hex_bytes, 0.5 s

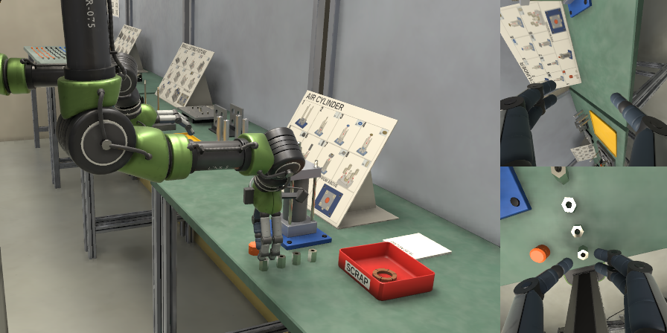R 48 519 1102, 0 100 0, 28 0 -96, 31, tips 0 -25 146, 12 24 147, -12 23 146. L -170 382 1393, 67 56 48, -64 77 0, 80, tips 0 49 145, 12 -48 147, -12 -48 147. Base. Camera 569, 1 30 95, 100 -4 0

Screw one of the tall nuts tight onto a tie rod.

80C7E49167F87F6729C0D8008008008008008008008008008008008008008008005D1800800800800800800800800800800800800
